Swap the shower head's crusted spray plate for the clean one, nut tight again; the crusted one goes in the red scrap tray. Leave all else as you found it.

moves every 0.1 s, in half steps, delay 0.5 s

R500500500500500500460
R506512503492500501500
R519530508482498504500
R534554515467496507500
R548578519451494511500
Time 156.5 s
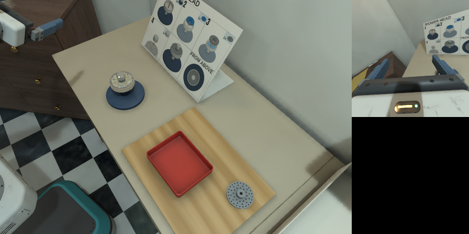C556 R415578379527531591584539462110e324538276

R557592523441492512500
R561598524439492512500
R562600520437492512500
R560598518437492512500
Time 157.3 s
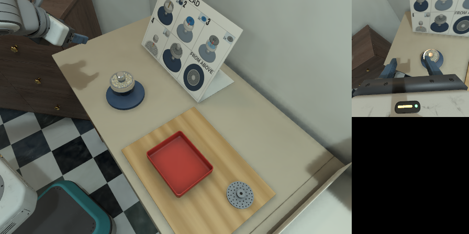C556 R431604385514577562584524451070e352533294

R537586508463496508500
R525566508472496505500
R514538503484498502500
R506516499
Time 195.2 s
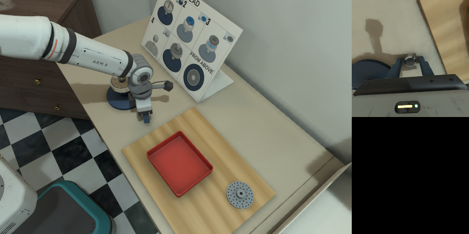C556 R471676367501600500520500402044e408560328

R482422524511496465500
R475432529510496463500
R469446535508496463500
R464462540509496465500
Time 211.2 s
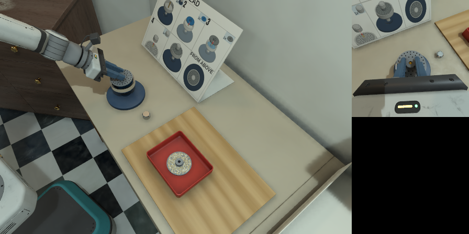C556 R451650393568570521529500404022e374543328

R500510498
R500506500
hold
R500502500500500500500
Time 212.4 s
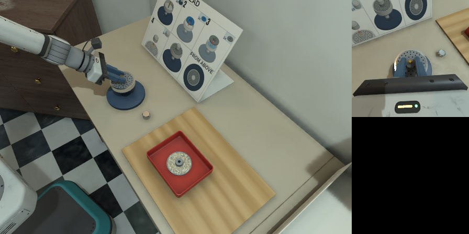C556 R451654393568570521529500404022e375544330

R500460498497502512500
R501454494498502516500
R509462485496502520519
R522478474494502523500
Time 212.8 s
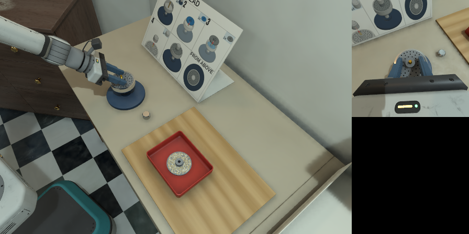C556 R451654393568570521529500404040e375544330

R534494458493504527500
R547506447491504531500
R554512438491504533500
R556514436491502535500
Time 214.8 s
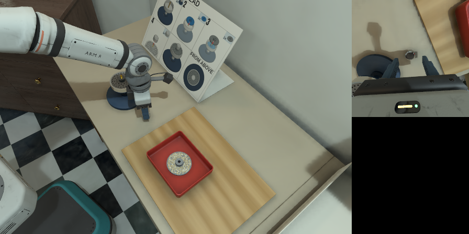C556 R471667367501600500520500402059e405556326

R500518500
R500510500
hold
hold
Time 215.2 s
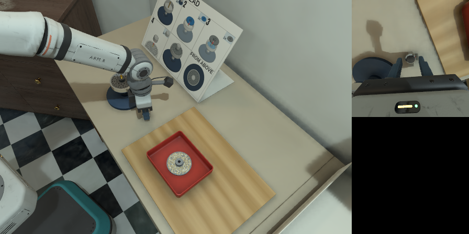C556 R471673367501600500520500402041e407559328

R500498500500500500460
R500498500500500500460
R500498500500500500460
R500500500500500500463
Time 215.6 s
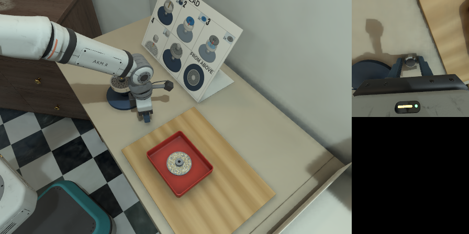C556 R471676367501600500520500402041e408560329

R500500500
hold
hold
hold
R500476500
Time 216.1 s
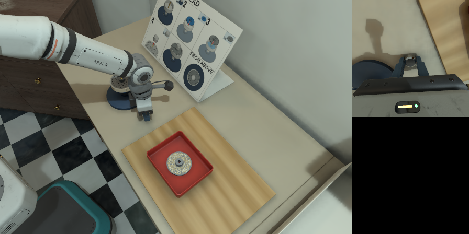C556 R471676367501600500520500402029e408560329

R500448500
R500414500
R498396500
R495390507
R485400516500498500500
R469428535500488502500
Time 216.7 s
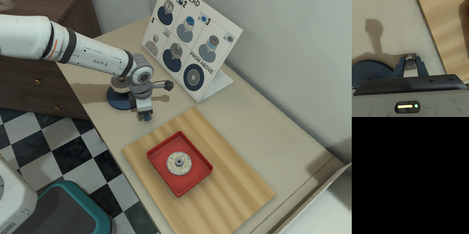C556 R471673367501600500520500402028e406558327

R453454553500478502500
R439478572500472500500
R430492581500470500500
R431502577500470500500
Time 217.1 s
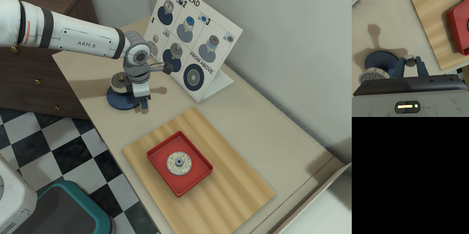C556 R470652368501600501520500402028e398551323

R440506566500474500500
R462512542500484500500
R480518522500492500500
R495516507
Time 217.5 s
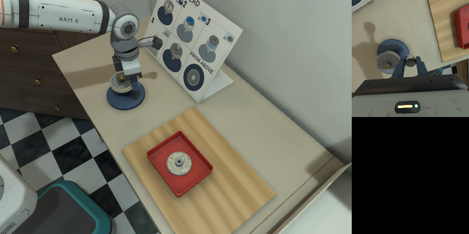C556 R462643378501600501533500406028e393549326

hold
hold
hold
hold
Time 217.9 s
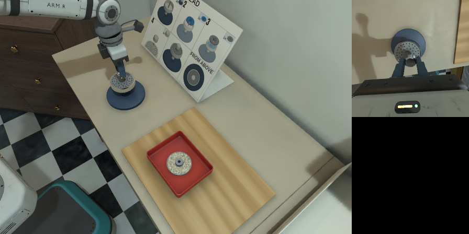C556 R449645392501600500550499413028e389550332

hold
R500504500
R498510500
R498512500
R498510500
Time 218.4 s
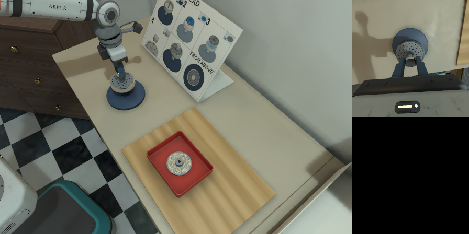C556 R449647393501600500550500414028e389550332

R500508500
R500508500
R500508500502500502500
R500508500
R500508500500500500500
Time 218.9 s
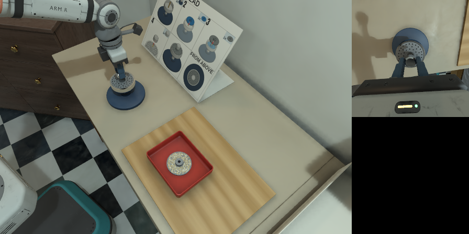C556 R449649393501600500550500414028e389550333

R500498500
hold
hold
hold
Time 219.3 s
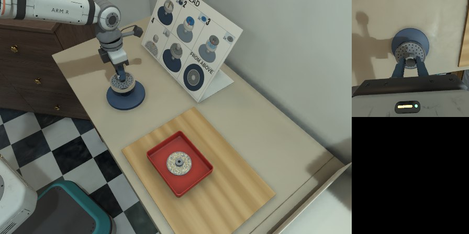C556 R449650393501600501550500414028e390551333

hold
hold
R498500500500546500500
R498500500500590500500
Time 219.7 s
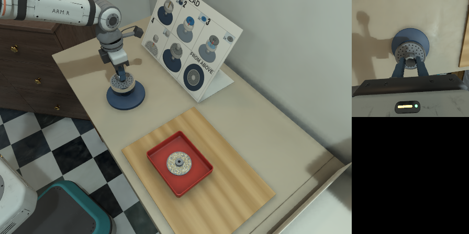C556 R449650393501600501550500414028e390551333

R498500500500612500500
R498500500500614500500
R498502500500616500500
R498502500500614502500
R498502500500614502500
R498502500500616500500
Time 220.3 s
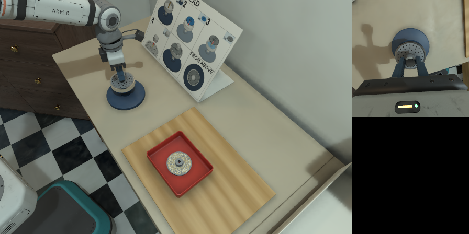C556 R449650393501600501512501401028e390551333

R498502500500616500500
R498502500500614500500
R498502500500614500500
R498502500500614500500
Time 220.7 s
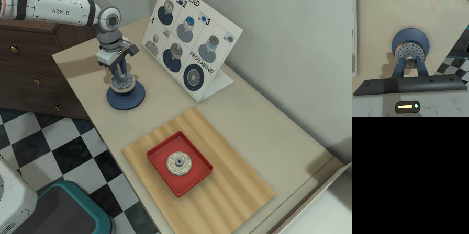C556 R449650393501600501435501424028e390551333

R500502502502614500500
R500502500502614500500
R500502500502614500500
R500502500500614502500
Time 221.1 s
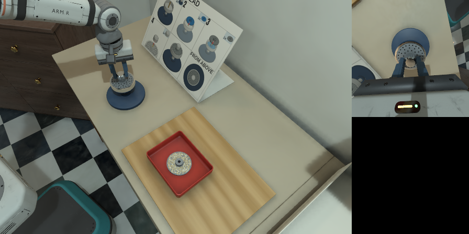C556 R449650393501600500400501496028e390551333

R500502500500616502500
R500502500500616500500
R500502500500614500500
R500502500502614500500
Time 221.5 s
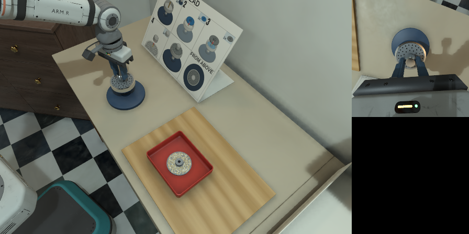C556 R449650393501600501429500570028e390551333

R500502500502614500500
R500502500500614500500
R500502500500614500500
R500502500502616500500
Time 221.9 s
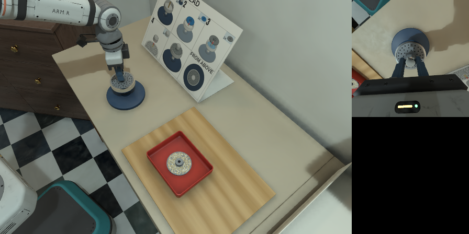C556 R449650393501600500504500600028e390551333

R500502500500616500500
R500502500500614500500
R500502500500614500500
R500502500500608500500
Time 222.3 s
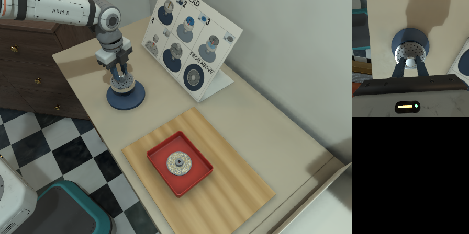C556 R449651393501600500575499566028e390551333

R500502500500570500500
hold
hold
hold
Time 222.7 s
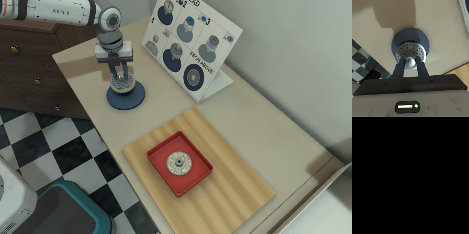C556 R449651393501600500599499489028e390551333

R498500500500500500514
R498500500500500500510
hold
hold
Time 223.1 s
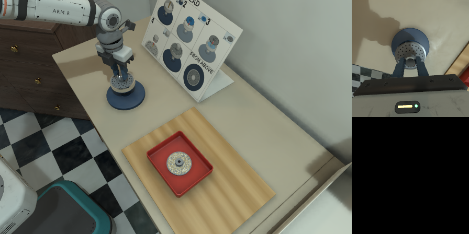C556 R449651393500600500587500450028e390551333

R502498500502474500500
R500498500500430500500
R500500498500396500500
R500500500500384500500
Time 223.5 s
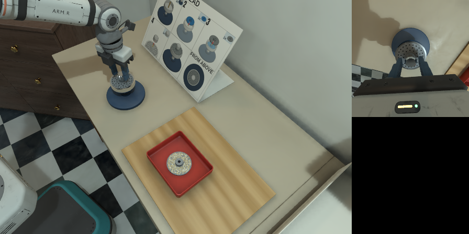C556 R449651393500600500587500450039e390551333

R500500500500384500500
R500498500500384500500
R500500500500384500500
R500500500500384500500
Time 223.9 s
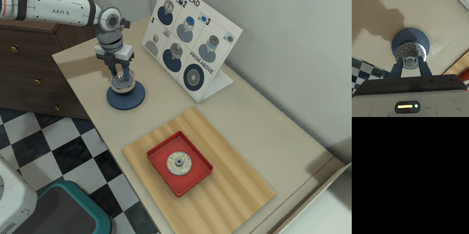C556 R449650393500600500598500480038e390551333

R500500500500384500500
R500500500500384500500
R500500498500384500500
R500500498500384500500
